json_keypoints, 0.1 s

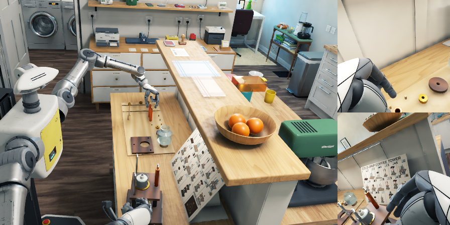R 524 -359 1091, -29 82 -50, 94 33 0, 19, tips 16 33 134, 25 69 135, 6 68 135, -11 69 131. L 533 636 925, 0 -42 -91, -100 0 0, 20, tips 14 -26 135, 16 -77 135, 6 -47 80, -11 -44 71. Base. Camera 591 -1080 1888, 3 86 -50, 100 1 8
{"right": {"points": [558.3, -457.7, 1150.3, 505.5, -365.8, 1090.8, 542.5, -352.9, 1090.7], "thumb": [15.7, 33.1, 134.1], "index": [24.8, 68.6, 135.5], "middle": [6.5, 68.2, 134.9], "ring": [-11.3, 69.3, 131.4]}, "left": {"points": [532.7, 687.1, 1033.8, 513.1, 636.3, 925.0, 553.2, 636.4, 925.2], "thumb": [14.4, -25.6, 134.6], "index": [16.4, -76.9, 135.5], "middle": [6.4, -47.0, 80.1], "ring": [-11.0, -43.7, 71.0]}, "base": [0.0, 0.0, 0.000]}

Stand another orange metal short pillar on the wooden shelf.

{"right": {"points": [558.5, -457.5, 1150.1, 505.7, -365.5, 1090.7, 542.8, -352.7, 1090.6], "thumb": [16.0, 32.8, 134.2], "index": [24.6, 68.5, 135.7], "middle": [6.5, 68.4, 135.0], "ring": [-11.3, 69.4, 131.4]}, "left": {"points": [532.8, 687.3, 1015.8, 516.1, 636.4, 907.0, 550.4, 636.6, 907.1], "thumb": [15.3, -29.7, 134.6], "index": [16.4, -72.2, 135.4], "middle": [6.3, -47.2, 80.4], "ring": [-10.9, -43.8, 71.0]}}
